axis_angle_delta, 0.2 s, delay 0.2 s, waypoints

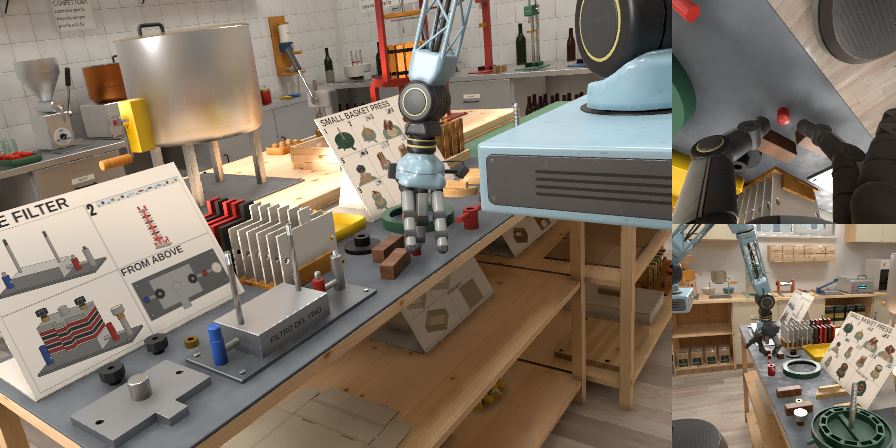R 551 -164 43, 10 15 -98, -69 72 4, 36, tips 0 -31 176, 30 125 157, 0 28 178, -30 125 157. Base. Camera -153 819 472, 65 -69 -30, -75 -65 -13

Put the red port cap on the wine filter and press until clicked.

position: -0.1 -0.1 -0.6; rotation: -0.96 0.04 -0.28 0.1; gripper: 3.7; thumb: 0.0 0.0 0.0; index: 0.0 -0.1 0.1; middle: 0.0 0.1 -0.1; ring: 0.0 0.0 0.0
